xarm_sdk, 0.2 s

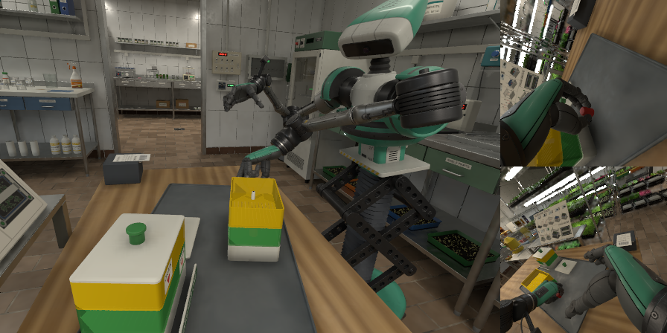R 504 -70 276, -3 88 -48, 100 6 4, 96, tips 15 -12 123, 21 106 124, 4 106 125, -13 107 122, -28 104 102. L 515 177 66, 18 36 -92, -95 29 -8, 9, tips 15 -36 124, 24 -60 125, 6 -59 125, -9 -40 59, -21 -40 54. Camera 670 856 388, -20 -92 -34, -98 19 6
right.set_servo_cartesian([504.2, -70.1, 276.1, 175.1, -61.1, 97.6])
right.set_gripper_position(850)
right.move_thumb(14.9, -12.0, 123.1)
right.move_index(21.1, 105.6, 124.2)
right.move_middle(3.9, 106.3, 125.3)
right.move_ring(-12.6, 106.7, 121.6)
right.move_little(-28.1, 104.4, 102.2)
left.set_servo_cartesian([515.1, 176.7, 65.7, -175.1, 23.3, -105.0])
left.set_gripper_position(81)
left.move_thumb(14.5, -35.6, 123.8)
left.move_index(23.7, -59.9, 125.5)
left.move_middle(5.7, -59.5, 124.7)
left.move_ring(-9.4, -40.3, 58.6)
left.move_little(-21.3, -40.2, 53.5)

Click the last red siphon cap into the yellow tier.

right.set_servo_cartesian([504.0, -70.3, 276.2, 175.1, -61.1, 97.6])
left.set_servo_cartesian([518.8, 195.1, 112.2, -175.4, 22.3, -102.6])
left.set_gripper_position(0)
left.move_thumb(16.9, -51.5, 117.9)
left.move_index(22.0, -50.9, 122.5)
left.move_middle(5.5, -52.2, 121.8)
left.move_ring(-9.4, -41.1, 57.1)
left.move_little(-21.2, -40.9, 52.5)
